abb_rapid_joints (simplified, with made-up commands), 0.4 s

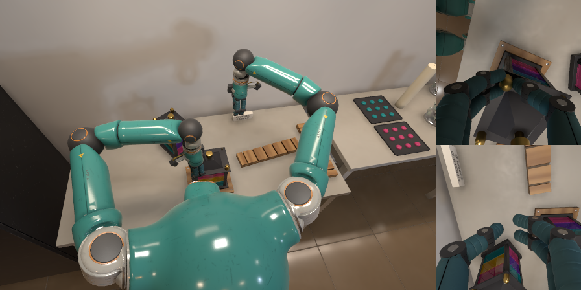R joints 93 64 -67 88 -81 98 50, 505 -245 245, 0 1 -100, -100 8 0, 12, tips 0 -15 145, 12 14 146, -12 14 146. L joints 96 33 -69 117 -85 93 119, 303 -14 178, 0 0 -100, 97 25 0, 9, tips 0 13 145, 12 -12 146, -12 -13 146. Torso joints 483. Base. Camera -148 50 953, 56 -19 -80, -28 -96 3
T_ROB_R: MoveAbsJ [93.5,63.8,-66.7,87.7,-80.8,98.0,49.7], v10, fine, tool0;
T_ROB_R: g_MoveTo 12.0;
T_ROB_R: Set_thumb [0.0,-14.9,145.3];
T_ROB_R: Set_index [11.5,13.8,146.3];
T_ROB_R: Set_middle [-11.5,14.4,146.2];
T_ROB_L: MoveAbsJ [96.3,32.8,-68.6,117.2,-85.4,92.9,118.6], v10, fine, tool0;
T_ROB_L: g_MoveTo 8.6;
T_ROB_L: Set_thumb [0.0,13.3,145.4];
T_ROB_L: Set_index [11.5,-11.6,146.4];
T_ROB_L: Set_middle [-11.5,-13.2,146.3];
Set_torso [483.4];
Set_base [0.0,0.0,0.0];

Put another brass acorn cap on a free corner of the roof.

T_ROB_R: g_MoveTo 12.2;
T_ROB_R: Set_thumb [0.0,-15.0,145.3];
T_ROB_R: Set_index [11.5,13.5,146.3];
T_ROB_R: Set_middle [-11.5,14.6,146.2];
T_ROB_L: MoveAbsJ [97.3,33.0,-67.6,117.0,-84.1,93.6,118.6], v30, fine, tool0;
T_ROB_L: g_MoveTo 16.3;
T_ROB_L: Set_thumb [0.0,16.3,145.4];
T_ROB_L: Set_index [11.5,-15.4,146.3];
T_ROB_L: Set_middle [-11.5,-17.2,146.4];
Set_base [-0.1,-0.1,0.0];
